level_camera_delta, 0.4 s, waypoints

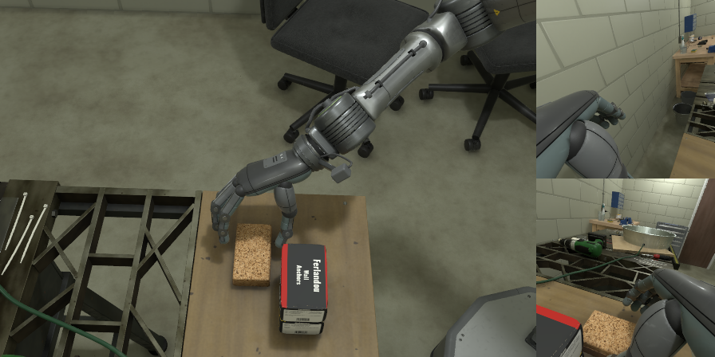R -18 817 475, -16 88 -45, -99 -16 3, 79, tips 18 8 148, 25 104 149, 5 105 149, -15 106 145, -33 108 129. L 276 449 -74, -39 91 12, 65 17 74, 114, tips 18 13 147, 25 -124 148, 5 -124 149, -15 -125 145, -33 -123 122. Camera 870, 1 81 59, 100 -1 0

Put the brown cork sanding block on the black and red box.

R500525487500500500502t500499500i500500500m500500499r500500500l501500500 L500500500500500500500
